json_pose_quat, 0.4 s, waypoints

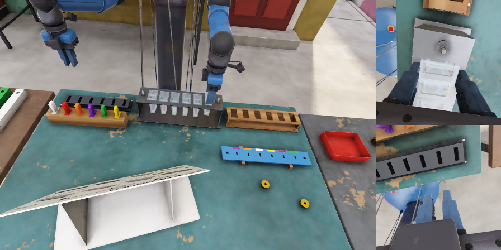R 369 -341 191, 0 0 -100, -3 -100 0, 16. L 428 201 132, 0 -1 -100, 100 -3 0, 55. Base. Camera 1032 87 692, -62 4 -78, -3 100 8
{"right": {"position": [0.369, -0.341, 0.191], "rotation": [0.002, -1.000, 0.014, 0.001], "gripper": 0.016}, "left": {"position": [0.428, 0.201, 0.132], "rotation": [0.002, 0.718, 0.696, -0.003], "gripper": 0.055}, "base": [0.000, 0.000, 0.000]}

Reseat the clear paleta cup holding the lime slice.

{"right": {"position": [0.369, -0.340, 0.191]}, "left": {"position": [0.428, 0.201, 0.114], "rotation": [-0.001, 0.718, 0.696, -0.001], "gripper": 0.072}}
